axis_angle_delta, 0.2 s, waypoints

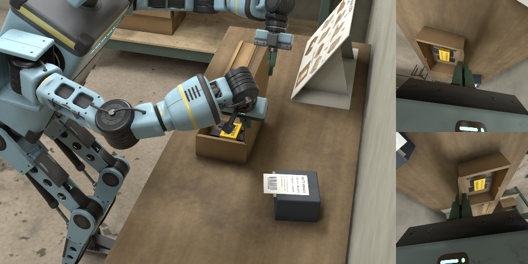R 653 -145 163, -1 50 -87, -100 0 1, 2. L 653 140 159, 0 -50 -87, 100 1 -1, 2. Base. Camera 915 -1448 1119, -24 77 -60, 96 29 0

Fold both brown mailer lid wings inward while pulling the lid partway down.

right position: -0.7 0.1 0.0; rotation: 0.00 0.00 -1.00 11.6; gripper: 0.4
left position: -0.7 -0.1 0.0; rotation: -0.10 -0.02 1.00 10.0; gripper: 0.4
base: 0.0 0.0 0.0
